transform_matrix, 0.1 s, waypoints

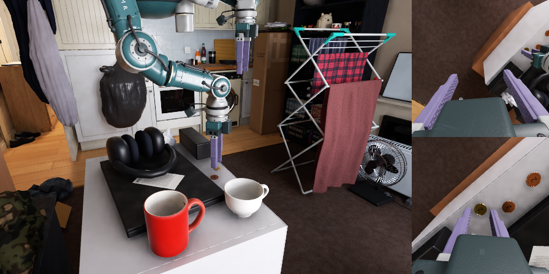R 219 -57 874, 0 0 -100, 0 -100 0, 32. L 241 145 1128, 0 0 -100, 0 -100 0, 80. Camera 425 -673 1214, -34 86 -37, 93 36 -1
right matrix: 1.000 0.001 0.001 0.219 0.001 -1.000 0.000 -0.057 0.001 0.000 -1.000 0.874; gripper: 0.032
left matrix: 1.000 0.000 0.000 0.241 0.000 -1.000 0.000 0.145 0.000 0.000 -1.000 1.128; gripper: 0.080

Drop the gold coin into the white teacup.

right matrix: 1.000 0.001 0.000 0.220 0.001 -1.000 0.000 -0.059 0.000 0.000 -1.000 0.862
left matrix: 1.000 0.000 0.000 0.242 0.000 -1.000 0.000 0.145 0.000 0.000 -1.000 1.128
